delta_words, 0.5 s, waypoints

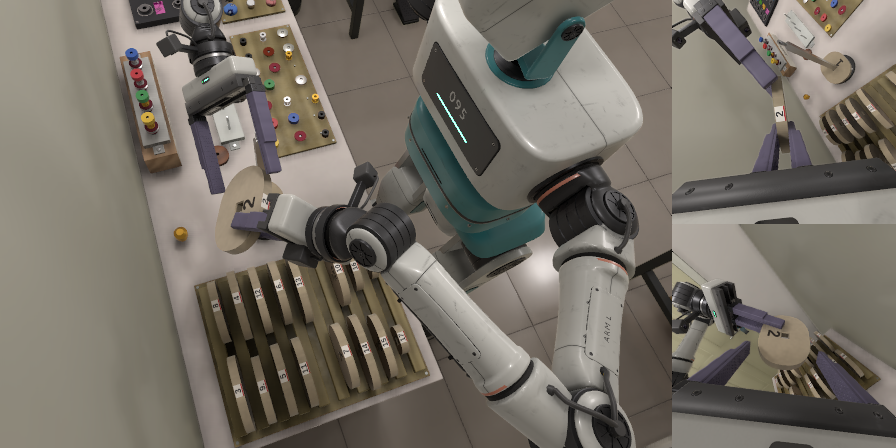R -85 696 375, 28 37 -88, -70 71 8, 123. L -73 690 292, -64 69 33, 71 70 -8, 15. Base. Camera 1057, 8 92 40, 100 -8 0

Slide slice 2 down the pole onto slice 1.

R left 6 down 1 near 52 ccw 1 L right 0 tipaway 0 close 5 B500500500
